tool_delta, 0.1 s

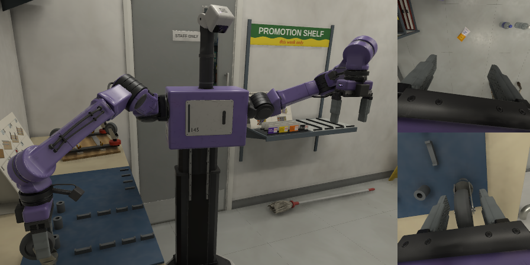R -370 457 578, 0 100 0, 37 0 -93, 56. L 492 193 879, 0 100 0, 98 0 19, 94. Base. Camera 550, 0 27 96, 100 -2 0

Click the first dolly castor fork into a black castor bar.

R500500519500500500500 L500500500 B500500500
